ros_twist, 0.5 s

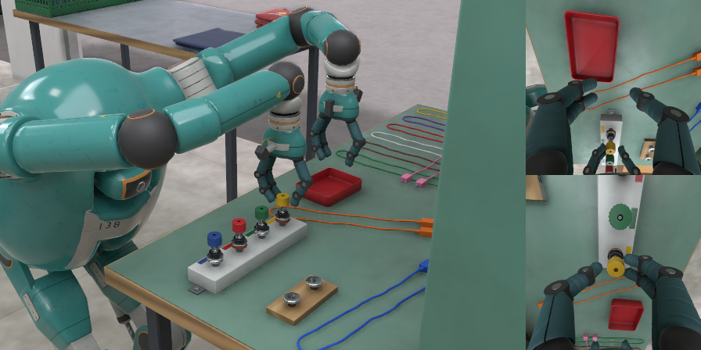R 436 159 97, 1 1 -100, -99 -13 -1, 30, tips 0 -24 146, 12 23 146, -12 22 146. L 428 346 120, 0 0 -100, 100 1 0, 46, tips 0 32 146, 12 -31 147, -12 -31 147. Base. Camera 1192 -771 704, -60 68 -42, 75 66 0

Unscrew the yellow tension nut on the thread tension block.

right_twist: {linear: {x: -0.002, y: -0.005, z: -0.001}, angular: {x: -0.01, y: 0.02, z: -2.06}}
right_gripper: {position: 0.030}
right_thumb: {thumb_x: 0.000, thumb_y: 0.000, thumb_z: 0.000}
right_index: {index_x: 0.000, index_y: 0.000, index_z: 0.000}
right_middle: {middle_x: 0.000, middle_y: 0.000, middle_z: 0.000}
left_twist: {linear: {x: 0.000, y: 0.000, z: 0.000}, angular: {x: 0.00, y: 0.00, z: 0.00}}
left_gripper: {position: 0.046}
left_thumb: {thumb_x: 0.000, thumb_y: 0.000, thumb_z: 0.000}
left_index: {index_x: 0.000, index_y: 0.000, index_z: 0.000}
left_middle: {middle_x: 0.000, middle_y: 0.000, middle_z: 0.000}
cmd_vel: {linear: {x: 0.000, y: 0.000}, angular: {z: 0.000}}
